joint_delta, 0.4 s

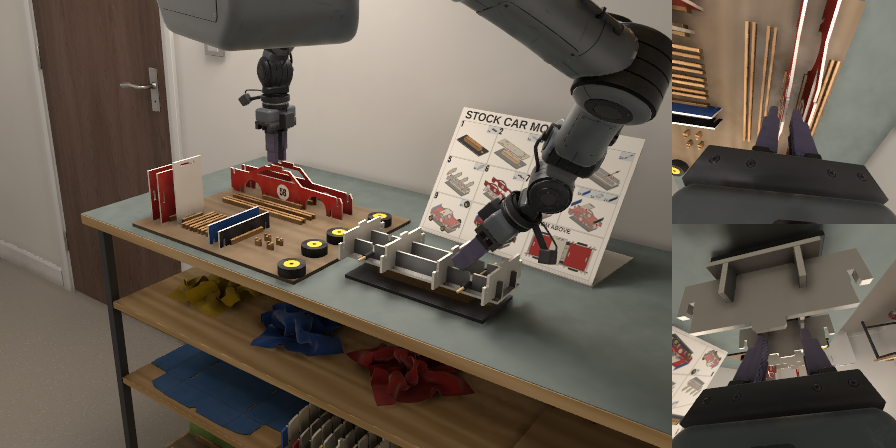R joints 58 20 -102 70 -42 17 24, 402 17 93, -26 59 -76, -92 -40 0, 46. L joints 53 81 -95 72 -49 6 18, 310 655 129, -1 0 -100, 92 40 -1, 18. Torso joints 751. Base. Camera -360 -893 610, 44 82 -37, 88 -47 0

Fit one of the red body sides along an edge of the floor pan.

R498499499497502496500499 L521495467497511503505500 T499 B500500500
